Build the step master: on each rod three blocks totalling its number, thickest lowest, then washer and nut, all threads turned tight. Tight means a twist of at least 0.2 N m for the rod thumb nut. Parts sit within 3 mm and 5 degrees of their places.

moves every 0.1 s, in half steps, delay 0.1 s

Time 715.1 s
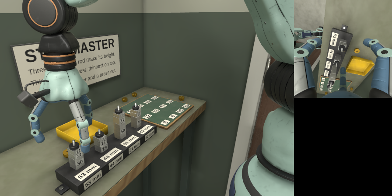C523 R458560350500600497433502574112t500434647i554531647m445532647e531451353

R480496527500478500500t500507500i490494500m510494500
R476502533503470501500t500508500i490494500m510494500
R472510540503464501500t500508500i490494500m510494500
R471516543501460502500t500509500i490494500m510494500
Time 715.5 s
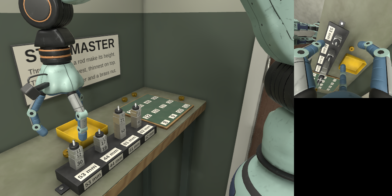C523 R454559355501600498421502562088t500443647i542524647m457525647e529453354

R474522538501460502500t500509500i489494500m510494500
R478528532503462501500t500509500i489494500m511494500
R481534524503466501500t500512500i489494500m511494500
R486538518502468499500t500512500i495497500m506496500
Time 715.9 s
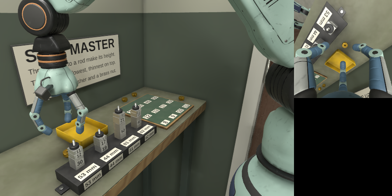C523 R448564364501600498407501536062t500454647i530517647m469518647e523457357

R492542512502470499500t500512500i495497500m505497500
R496544506503476501500t500513500m504498500
R499540503501482502500t500502499i495497498m505497498
R500532500500488500500t500501500i499500500m502499500
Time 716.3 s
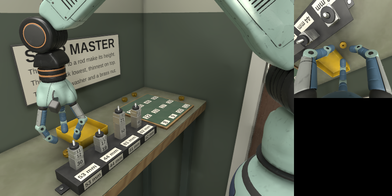C523 R446573367501600500401501515040t500469647i523513647m476513647e517462359

R500524500t500503499i498499499m503499499
R500518500t500508498i494497498m506497498
R500514500t500501500i501500500m499501500
R500510500t500500501i500499500m499500500
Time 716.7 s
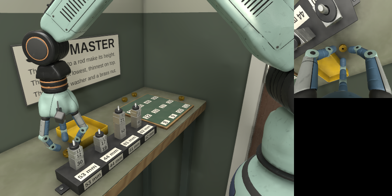C523 R446579367501600500400501510031t500474646i520511646m481511646e515464359

Rt500500501i504502501m496502501
R500502500
Rt500501500
Ri501501501
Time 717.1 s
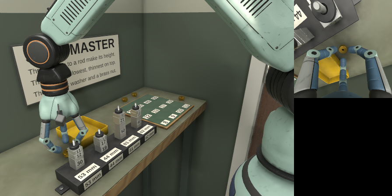C523 R446580367501600500400501510033t500475646i521512646m479512646e514465359

hold
hold
R501506502
R501512502
R501520502
